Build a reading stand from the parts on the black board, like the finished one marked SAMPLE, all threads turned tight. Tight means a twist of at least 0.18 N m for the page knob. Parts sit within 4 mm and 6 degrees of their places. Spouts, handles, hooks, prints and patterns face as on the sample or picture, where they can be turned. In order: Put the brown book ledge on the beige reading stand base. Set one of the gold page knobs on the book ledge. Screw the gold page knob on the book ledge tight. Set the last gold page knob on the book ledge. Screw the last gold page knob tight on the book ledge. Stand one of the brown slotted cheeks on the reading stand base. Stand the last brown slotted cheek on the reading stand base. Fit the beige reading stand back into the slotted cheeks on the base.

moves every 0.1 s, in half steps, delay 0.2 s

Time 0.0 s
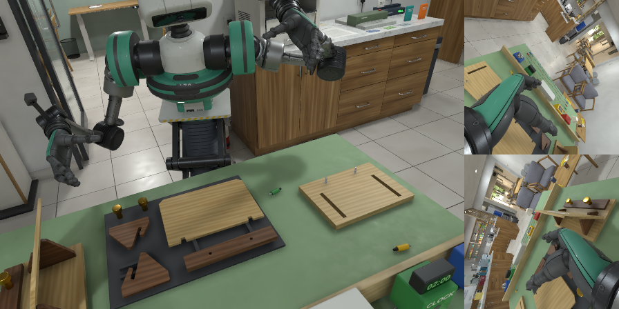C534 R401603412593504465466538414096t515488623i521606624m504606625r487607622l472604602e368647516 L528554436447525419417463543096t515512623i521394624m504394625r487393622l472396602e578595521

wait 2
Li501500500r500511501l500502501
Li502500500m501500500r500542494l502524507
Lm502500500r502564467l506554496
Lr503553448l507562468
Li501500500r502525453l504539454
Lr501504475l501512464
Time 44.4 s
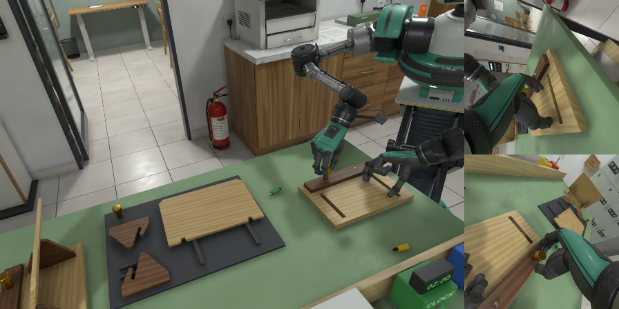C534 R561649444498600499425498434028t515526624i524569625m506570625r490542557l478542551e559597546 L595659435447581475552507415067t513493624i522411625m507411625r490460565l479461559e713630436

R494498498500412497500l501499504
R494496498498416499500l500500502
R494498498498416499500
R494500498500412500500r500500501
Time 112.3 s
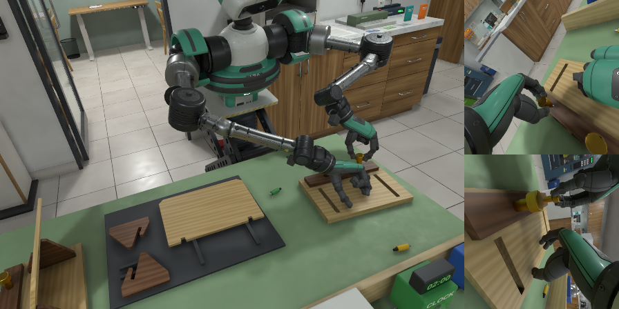C534 R576658423538581456581493558051t514518624i523587626m507581624r490540563l479539557e462593446 L586648456503600501404502527019t515471624i524436625m506436625r490457556l478458551e616588527

Rt501492500i501499500m500505500r500500497l500500498 L500512500
Rt502491500i501500500r500501498l500501498 L500512500
Rt502492500m500503500l500501499
Ri501500500r500501501l500501501
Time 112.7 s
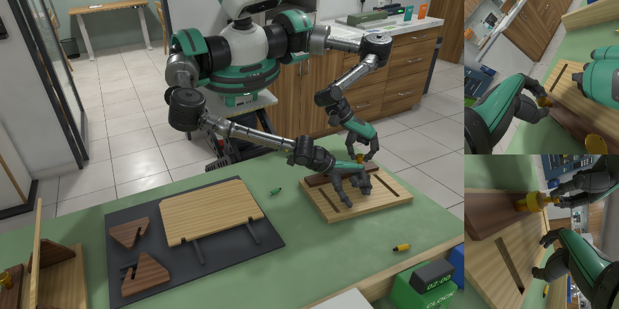C534 R576658423538581456581493558057t513515624i522587625m507585625r490540560l479539554e462593446 L586648456503600500404503527019t515470624i524436625m506436625r490457556l478458551e616589527

Rt502494501m500502501l500500502 Lt503485496m500507498
Rr500500503l500499502
Ri502501500l500499502 L499510502
Rt503496500r500500502l500499502 L499506502501500498500
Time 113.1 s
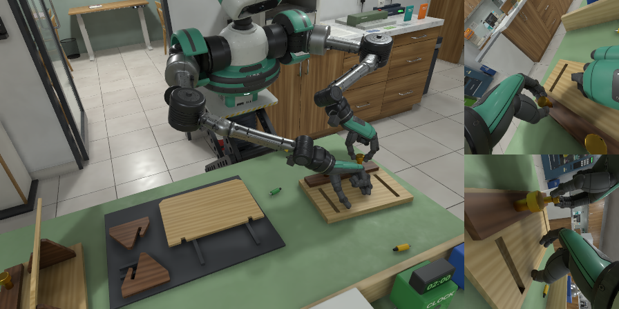C534 R576659423538581456582493557063t513510624i522588625m507588625r490541561l479540555e462593446 L586648456503600500404503527019t515470624i524436625m506436625r490457556l478458551e616589526

Rr500500502 L499502502
Rl501500501 L499498502498500499500
Rl501500501 L499498502
L500498500
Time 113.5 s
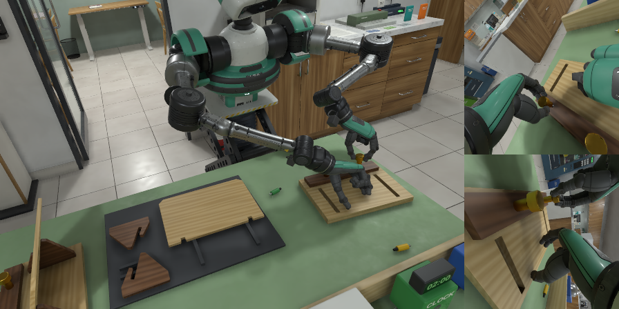C534 R576659423538581456582493558065t513508624i522588625m507589625r490541563l478539557e462593446 L586648456504600501404504527019t516470624i524436625m506436625r490457556l478458551e616589526

Rl500500501
Rr500500501
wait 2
L501504498
L501506498
L500508500
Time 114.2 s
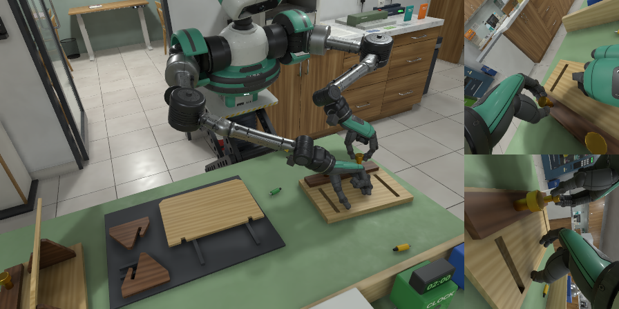C534 R576658423538581456581493558065t513508624i523588625m507589625r490541565l479539558e462593446 L586648457504600500404504527019t516471624i524436625m506436625r490457556l478458551e616589527

L500508500
L501508498
L501506498
Lt500485495i498509497m500507497
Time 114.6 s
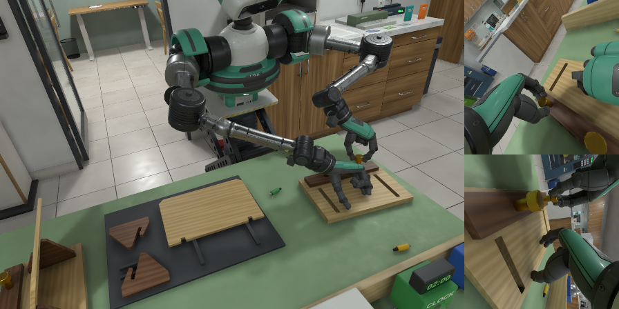C534 R576658423538581456581493558066t513508624i523588625m507589625r490541565l479539559e462593446 L586649457504600500404504527019t516471624i524436625m506436625r490457556l478458551e616589527

hold
hold
L500504500501522498500e511488515
L503504500501548498500t501484495
L503504500500572500500
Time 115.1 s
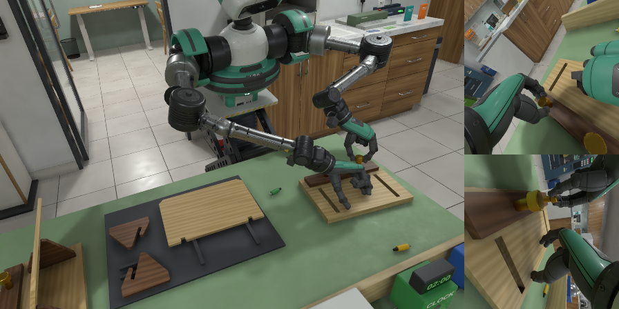C534 R576658423538581456582493558066t513508624i523588625m507589625r490541565l479539559e462593446 L586650456504600500404504528019t515470624i523436625m506436625r490457556l478458551e616589526

L503504500502588501500
L504504501502600501500e535482597
L504504501500606500500
L503504503499608502500
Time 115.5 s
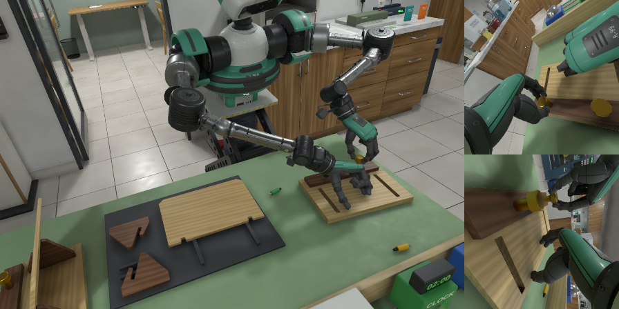C534 R576658423538581456582493558066t513508624i523589625m507589625r490541565l479539559e462593446 L586650457504600498426504567019t515471624i523436625m506437625r490457556l478458551e622587538

L503504503499604502500e510484564
L503504500499592502500
L503504500499578502500
L503504500499570502500
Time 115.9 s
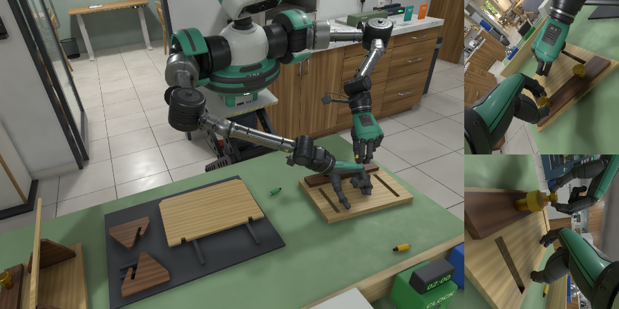C534 R576658423538581456582493558066t513507624i523588625m507589625r490541565l479539559e462593446 L586650457500600496502504600019t516470623i523435625m506436625r490457556l478458551e626583555

L503504500499568502500
L504504498500568500500
L503504497502570501500
L503504497502580501500e491536458
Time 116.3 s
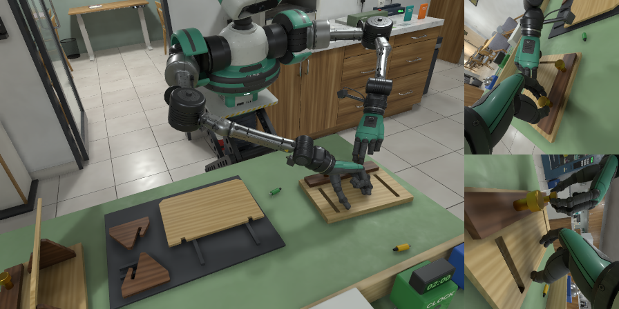C534 R576658423538581456582493557066t513507624i523589625m507589625r490541565l479539559e462593446 L586650457498600496550505586019t516470623i523435625m506436625r490457556l478458551e626582556

L501504498500596503500t499485496m500508497
L501504498500606503500
L501504498500608503500e466516399
L500502497500602500500
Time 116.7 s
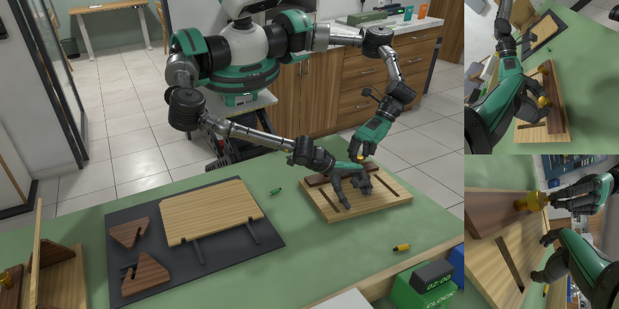C534 R576658423538581456582493557066t513507624i523589625m507589625r490541565l479539559e462593446 L586649456495600498591505541019t516470624i523435625m506436625r490457555l478458551e625588547

L500502497500590500500
L500502497502570501500t500493498i500505499m500504499
L500502500502548501500t500500499i500499500m499500500
L500502500501514498500t500501500m500499500e492494485
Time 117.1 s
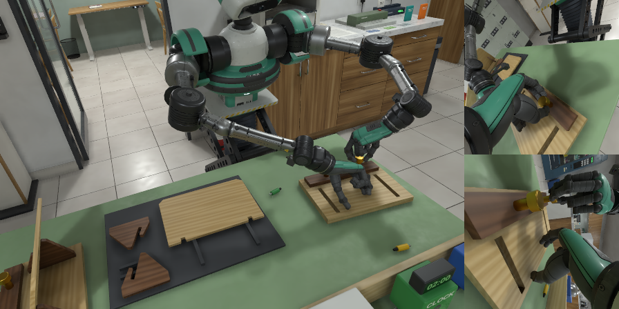C534 R576658423538581456582493557066t513507624i523589625m507589625r490541565l479539559e462593446 L586649456494600501596506473019t515470624i523435625m506436625r490457555l478458551e617590528

L500502500501476498500t500501500i499498500m500498500
L502502501500444500500t500502500i500498500m501497500
L502502501498420499500i500498500e542496576
L502500501500404497500
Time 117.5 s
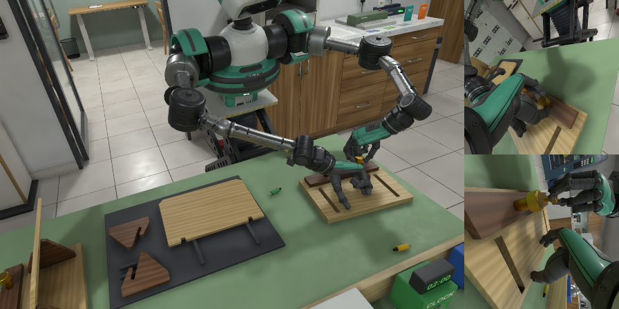C534 R576658423538581456582493558066t513507624i523589625m507589625r490541565l479539559e462593446 L586650456495600501596505473024t515473624i523433625m506434625r490457555l478458551e615590525

L502498501501396498500t500501500m500498500r500501502l500501501
L500498500500396500500t500501501r500501504l500502504e529480591
L500498500498402499500l500501503
L500498500498410499500l500500503
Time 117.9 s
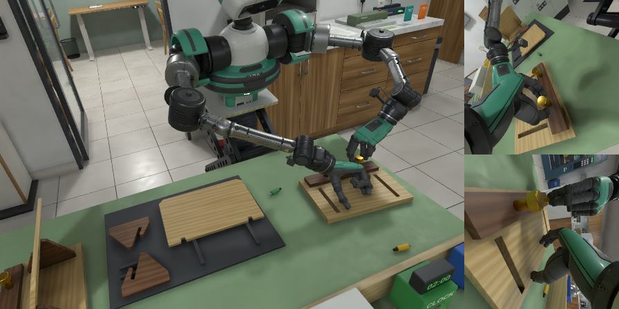C534 R576658423538581456581493558066t513507624i523588625m507589625r490541565l479539559e462593446 L587650456497600500595503532027t515474624i523432625m507432625r490458556l478458551e623589542

L497500500500418500500r500500502l501500502
L497498500499424502500
L497498500500424500500r500500502
L498500499502422501500t500501500r500500502l500500502e499520504
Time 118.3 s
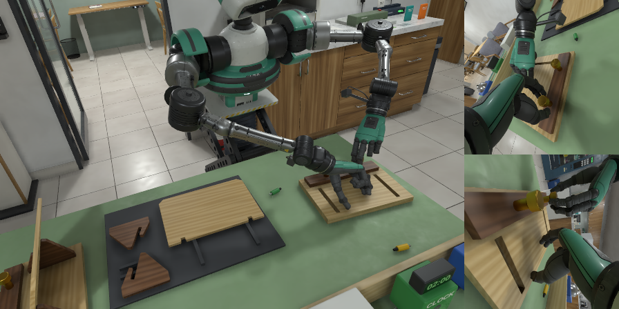C534 R576658423538581456582493558066t513507624i523588625m507589625r490541565l479539559e462593446 L586650457499600499554502584028t515475624i523432625m507431625r490458560l478459555e626584555

L500500497501418498500i501499500e497540492
L503500497501408498500r500500502
L501500496500398500500r500500502l500500501
L501500496500392500500r500500502l501500501
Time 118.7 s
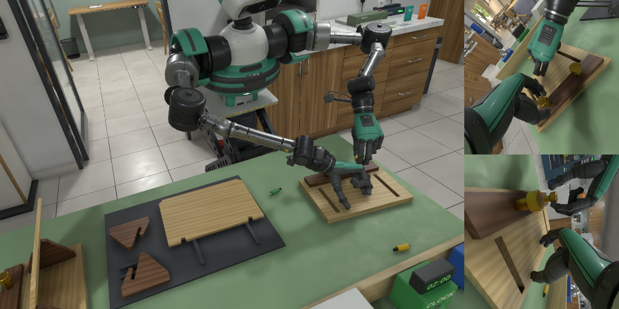C534 R576658423538581456582493558066t513507624i523588625m507589625r490541565l479539559e462593446 L586650457500600500493500600029t515475625i524431625m507431625r490459562l478460557e626587556

L500500497503392500500t500498500m500502500r500501503l501501502e474520408
L500500497503400500500t500494500i500504500m500505500
L500500497503412500500m500505500
L500500500503432500500i500504500m500504500
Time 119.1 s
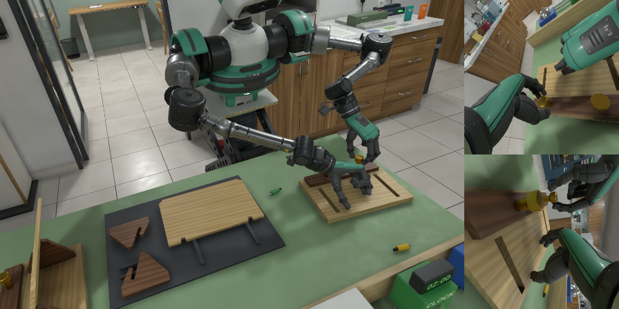C534 R576658423538581456582493558066t513507624i523588625m507589625r490541565l479539559e462593446 L586649457499600500425499567029t515475625i524431625m506432625r490459565l479460559e623592543

L500500500503456500500t500499499m500501499e479504460
L500502500503492500500t501492498i499502500m500505498r500500499l500500499
L501502498503528500500t502485496i499505499m499508497r500500497l500500497
L501500498501560498500t502481494i498508497m499509496l501500497
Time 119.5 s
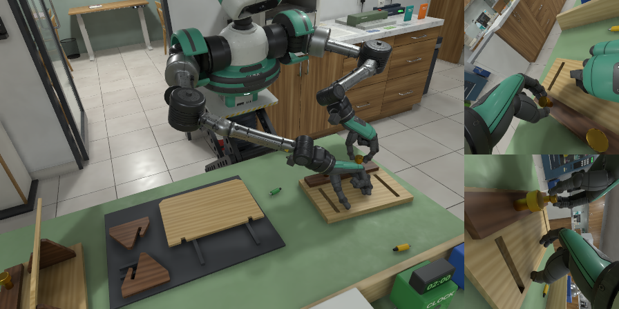C534 R576658423538581456582493558066t513507624i523588625m507589625r490541565l479539559e462593446 L586649457499600500405499531022t514472625i524434625m507435626r490460566l479461559e617595530

L503500500500582500500r500500497
L503500500500596500500i499508498m500509497r500500497l501499498e534478583
L503500500502604501500t501482494l501499498
L503500500500608503500r500500497l500500498
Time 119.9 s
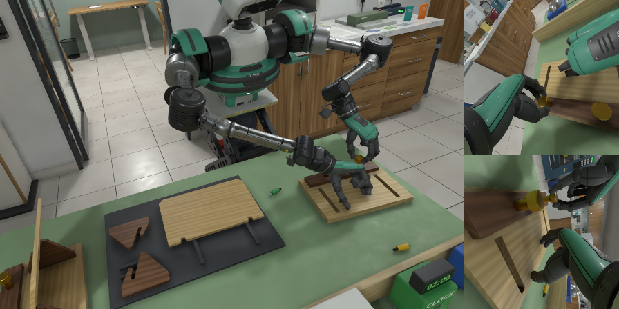C534 R576658423538581456582493558066t513507624i523588625m507589625r490541565l479539559e462593446 L586649457500600501429499570019t515470624i523435625m506436625r490460563l479461556e621593539

L503502500500608503500r500500497l500500498e513478564
L500502500499602502500
L501500498499592502500t500483495r500499497l500499498
L501500498500584503500
